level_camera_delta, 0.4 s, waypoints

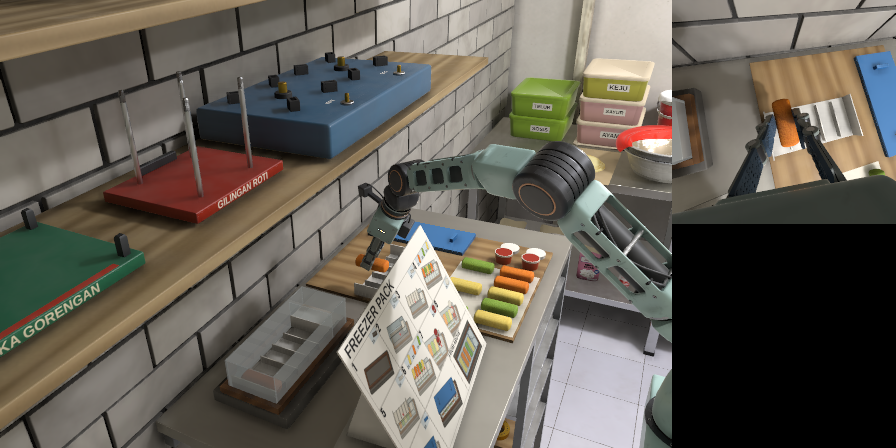R 51 715 1213, -27 88 40, 46 -25 85, 31. Base. Camera 825, -2 46 89, 100 5 0

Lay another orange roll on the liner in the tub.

R429471442507500499470
